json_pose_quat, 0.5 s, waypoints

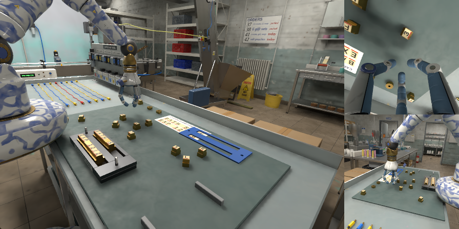R 532 74 73, -1 -4 -100, -8 100 -4, 29, tips 0 -23 146, 20 12 146, -19 11 146. Base. Camera 123 -698 346, 61 71 -35, 76 -64 4
{"arm": {"position": [0.532, 0.074, 0.073], "rotation": [0.003, 0.040, -0.999, 0.018], "gripper": 0.029, "thumb": [0.000, -0.023, 0.146], "index": [0.020, 0.012, 0.146], "middle": [-0.019, 0.011, 0.146]}, "base": [0.000, 0.000, 0.000]}

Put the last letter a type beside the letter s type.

{"arm": {"position": [0.626, 0.181, 0.066], "rotation": [0.016, 0.397, -0.917, 0.042], "thumb": [0.000, -0.022, 0.146]}}
